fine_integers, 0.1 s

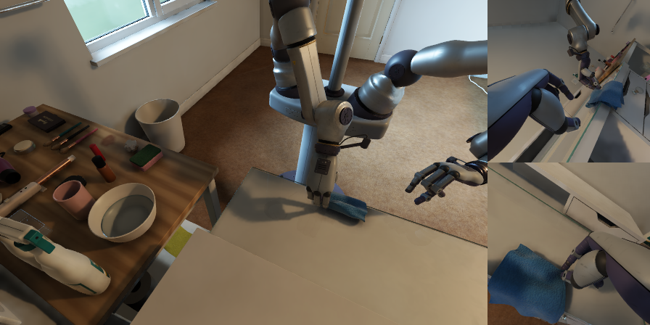R 486 152 767, -3 12 -99, 100 9 -1, 0, tips 17 42 136, 23 56 137, 6 33 81, -11 28 71. L 360 362 801, 69 -42 -60, -33 55 -77, 19, tips 17 -22 137, 25 -80 138, 5 -37 99, -11 -30 88. Camera 924 191 1358, -56 -40 -73, -54 84 -5
48583,15241,76704,-20478,-22435,-1119,0,1679,4162,13648,2284,5627,13744,550,3267,8050,-1099,2768,7051,36018,36237,80105,-8533,22434,-9553,1927,1660,-2243,13724,2506,-7986,13785,550,-3655,9877,-1086,-3034,8797

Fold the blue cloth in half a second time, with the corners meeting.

48582,15248,76693,-20482,-22438,-1113,0,2026,7093,12350,2088,2967,12236,550,3231,7876,-1093,2759,7053,34704,34103,79072,-8951,22349,-10908,1967,1661,-2223,13725,2504,-7988,13782,550,-3661,9891,-1087,-3038,8811
